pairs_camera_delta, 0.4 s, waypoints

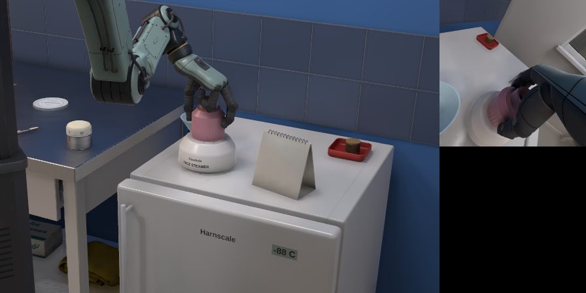R -29 -73 1803, -3 93 38, 94 16 -31, 76, tips 20 8 149, 31 104 150, 8 104 150, -13 51 67. Base. Camera 731, 3 -93 -37

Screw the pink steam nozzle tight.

position x=+0 y=+0 z=+0 rotation rx=+0.2 ry=-2.3 rz=-0.9 grip=+3 thumb thumb_x=-1 thumb_y=-2 thumb_z=+0 index index_x=+0 index_y=+2 index_z=+0 middle middle_x=+0 middle_y=+2 middle_z=-1 ring ring_x=+0 ring_y=-1 ring_z=+1 | base forward=+0 left=+0 turn_left=+0.0
